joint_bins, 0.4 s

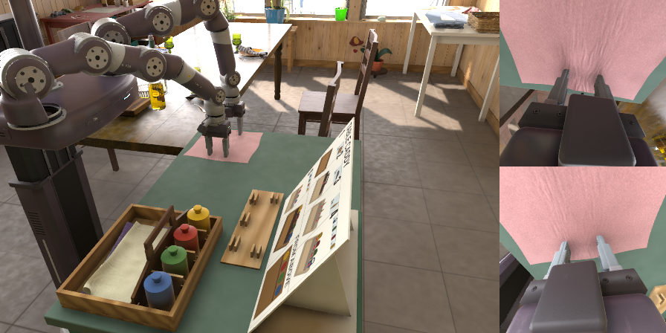R joints -56 84 14 33 0 49 -31, 362 257 863, 0 0 -100, 100 -5 0, 52. L joints 39 76 -10 103 1 10 -132, 370 439 863, 1 0 -100, -100 4 -1, 50. Torso joints 855. Base. Camera 760 -899 1538, -20 83 -52, 97 22 -2

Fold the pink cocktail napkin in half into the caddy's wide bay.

128 129 127 127 129 129 127 131 127 128 128 128 120 129 136 128 128 128 128 128
